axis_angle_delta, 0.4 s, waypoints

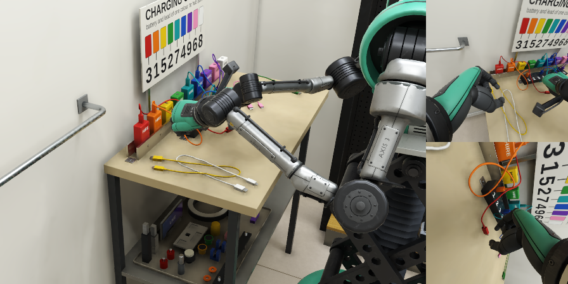R 488 -79 52, -7 -62 -78, 100 -8 -3, 15, tips 15 26 124, 15 67 126, 6 43 74, -10 40 66, -21 39 59. L 476 199 167, 7 -65 -76, -100 -4 -6, 12, tips 15 -27 124, 16 -66 126, 6 -44 74, -10 -40 66, -21 -39 59. Base. Camera 17 1188 744, 33 -80 -50, -91 -40 4

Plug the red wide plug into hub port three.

right position: 0.0 -0.7 0.7; rotation: -0.89 -0.09 -0.45 6.8; gripper: 1.5; thumb: 0.0 -0.1 0.0; index: 0.0 0.0 0.0; middle: 0.0 0.0 -0.1; ring: 0.0 0.0 0.0; little: 0.0 0.0 0.0
left position: 0.0 0.0 0.0; gripper: 1.3; thumb: 0.0 0.0 0.0; index: 0.0 0.0 0.0; middle: 0.0 0.0 0.0; ring: 0.0 0.0 -0.1; little: 0.0 0.0 0.0
base: 0.0 0.0 0.0
